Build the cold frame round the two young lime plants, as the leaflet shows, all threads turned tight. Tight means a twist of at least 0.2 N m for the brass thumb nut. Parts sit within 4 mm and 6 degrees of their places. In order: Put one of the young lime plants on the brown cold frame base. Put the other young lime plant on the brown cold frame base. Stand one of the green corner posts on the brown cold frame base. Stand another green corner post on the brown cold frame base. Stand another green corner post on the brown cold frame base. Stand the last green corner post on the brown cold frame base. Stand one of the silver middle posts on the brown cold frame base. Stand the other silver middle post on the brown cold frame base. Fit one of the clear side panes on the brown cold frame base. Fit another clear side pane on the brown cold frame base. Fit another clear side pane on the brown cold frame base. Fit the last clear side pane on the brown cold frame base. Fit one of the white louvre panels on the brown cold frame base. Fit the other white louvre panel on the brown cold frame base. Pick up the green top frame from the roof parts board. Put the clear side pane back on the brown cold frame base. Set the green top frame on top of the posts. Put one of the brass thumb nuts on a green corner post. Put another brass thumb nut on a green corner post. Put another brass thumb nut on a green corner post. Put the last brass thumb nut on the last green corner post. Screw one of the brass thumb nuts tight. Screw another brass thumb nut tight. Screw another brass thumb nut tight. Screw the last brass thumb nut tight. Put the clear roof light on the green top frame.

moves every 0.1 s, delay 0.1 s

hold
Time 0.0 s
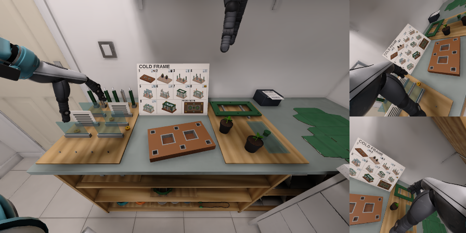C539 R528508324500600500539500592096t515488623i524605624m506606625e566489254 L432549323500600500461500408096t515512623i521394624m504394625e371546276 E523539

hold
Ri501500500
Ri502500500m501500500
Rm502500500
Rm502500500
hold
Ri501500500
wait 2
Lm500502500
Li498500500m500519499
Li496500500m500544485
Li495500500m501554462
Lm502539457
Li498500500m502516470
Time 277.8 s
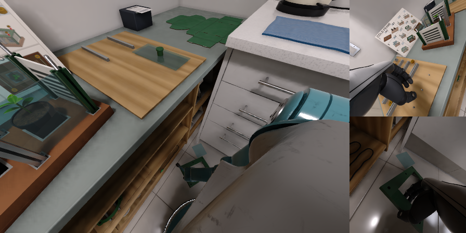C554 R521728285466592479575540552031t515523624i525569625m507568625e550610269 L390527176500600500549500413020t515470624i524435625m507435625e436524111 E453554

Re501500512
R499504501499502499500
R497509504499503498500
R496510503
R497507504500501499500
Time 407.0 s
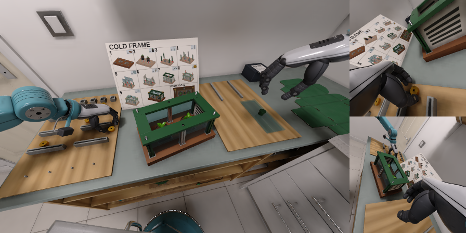C549 R568549314497600499418498557033t515523625i524571625m506571625e623546258 L430598323500600500443500418035t515478625i523429625m507428625e365541252 E506549

R527490490499519499500
R527490490499518499500
R529489489500517499500
R535487486500517499500
R539486484500517499500
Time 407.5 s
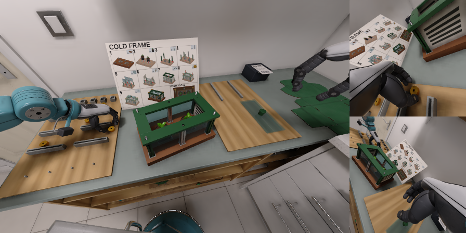C549 R585543308498600500444499583033t515523625i524571625m506571625e629542245 L430598323500600500443500418035t515478625i523429625m507428625e365541252 E506549

R539486485500518499500
R535488487500518499500
R530490489500519499500
R525492490500519499500
R519494492500519499500
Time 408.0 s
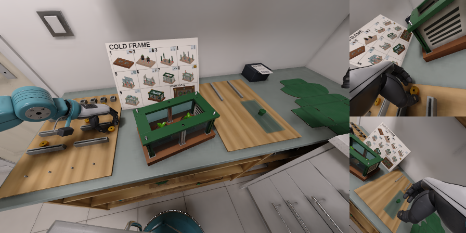C549 R603536301499600500474499597033t515523625i524571625m506571625e633537231 L430598323500600500443500418035t515478625i523429625m507428625e365541252 E506549

R514496494499518499500
R509499497499515499500
R505502499500511500500
R502502500500506500500
R500501500
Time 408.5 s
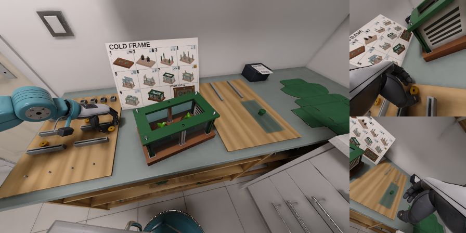C549 R609535299500600500501500600033t515523625i524571625m506571625e633535227 L430598323500600500443500418035t515478625i523429625m507428625e365541252 E506549

hold
hold
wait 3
L501500500
hold
hold
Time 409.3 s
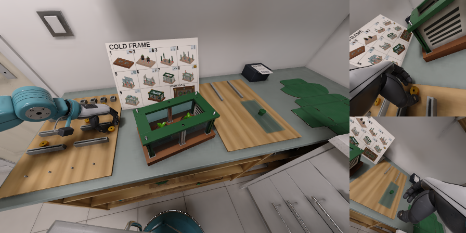C549 R609536299500600500501500600033t515523625i524571625m506571625e633535227 L430598323500600500443500418035t515478625i523429625m507428625e365541252 E506549

hold
L500505500
L500510499t500496500i500503500m500503500
L500512499t500494500i500505500m500505500
L500510499i500505500
Lt500495500i500505500m500505500
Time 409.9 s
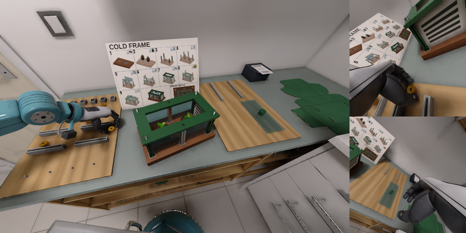C549 R609536299500600500501500600033t515523625i524571625m506571625e633535227 L430601323500600500443500418029t516475625i523431625m506431625e365542253 E506549

L500502500t500496500i500505500m500505500
Lt499496500i500505500m500505500
Lt499500500i500505500m500499500
Lt500497499i500501499m500501499
Lt501492498i500502499m500504499
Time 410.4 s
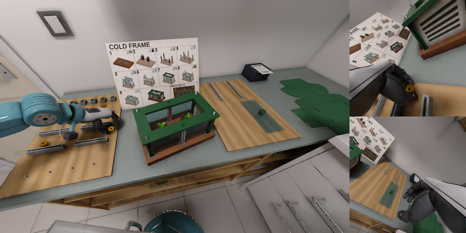C549 R609536299500600500501500600033t515523625i524571625m506571625e633535227 L430602323500600500443500418020t515472625i524438626m507435626e365542253 E506549

Lt501489497i500503499m500505499
hold
Li499504499m499505498
Lm499506498
hold
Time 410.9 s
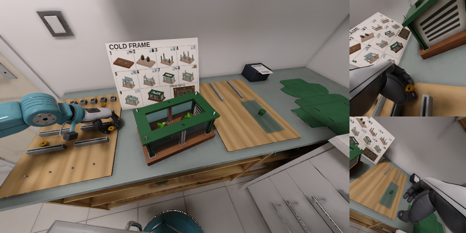C549 R609536299500600500501500600033t515523625i524571625m506571625e633535227 L430602323500600500443500418017t516469624i524438625m506436626e365542253 E506549

L500495500
L500486500
L504474503500499500500
L510464507500498500500
L521464515500496500500
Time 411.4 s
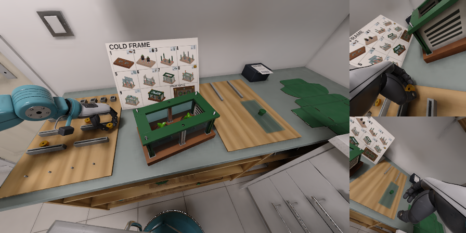C549 R609535299500600500501500600033t515523625i524571625m506571625e633535227 L431597323500600500443500418017t516470624i524438625m506436626e365541253 E506549

L534474523500493500500e517505544
L542482529500491500500e526506555
L545485531500491500500e532505556
L546485530500491500500
L547485527500490500500t501489497i499505498m500506497
